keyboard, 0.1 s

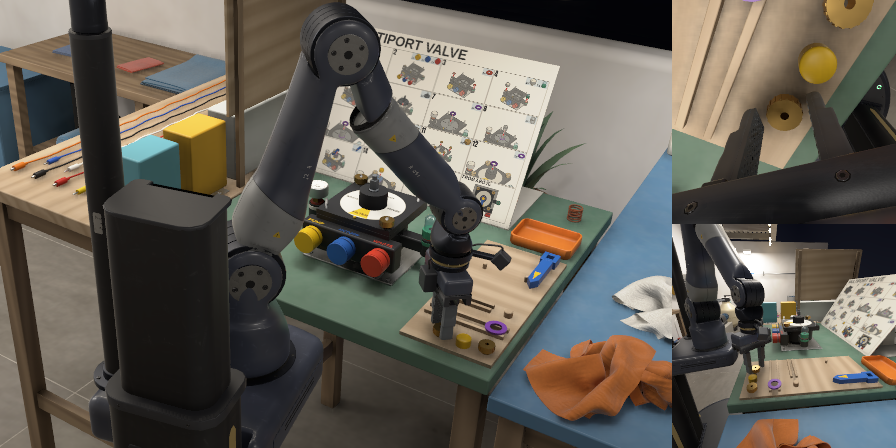R 215 840 1202, 0 100 0, 20 0 -98, 38. Base. Camera 870, 2 48 88, 100 -4 0

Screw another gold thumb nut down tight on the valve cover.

> f2
